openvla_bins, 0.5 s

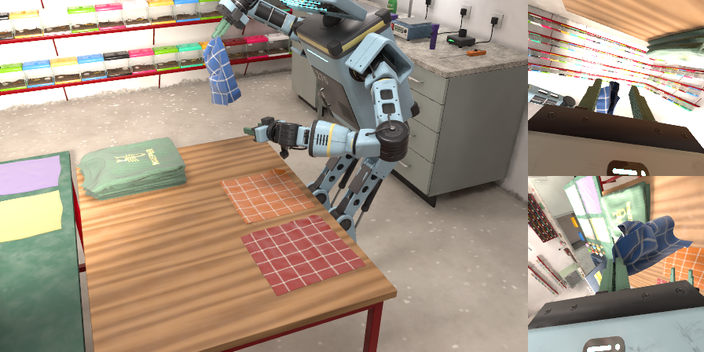R -168 -491 1730, -60 80 2, 66 48 57, 3. L -35 -165 1709, -56 -18 81, -81 31 -50, 49. Base. Camera 1693, -2 -86 -50

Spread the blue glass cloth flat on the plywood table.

128 128 128 128 128 128 0 128 128 128 128 128 128 113 128 128 128
